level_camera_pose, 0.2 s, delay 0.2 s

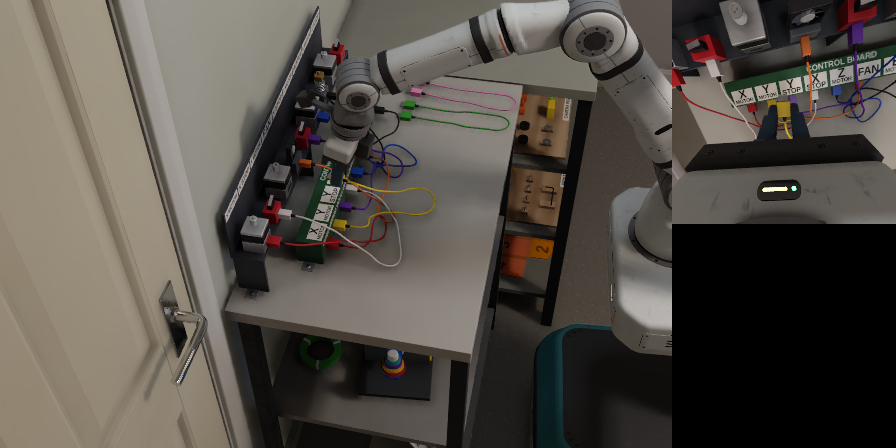R -62 1184 1216, -19 98 8, 37 0 93, 18. Base. Camera 1314, -4 73 68, 100 6 0
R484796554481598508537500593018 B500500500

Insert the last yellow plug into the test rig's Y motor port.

R470800553480598505525501597000
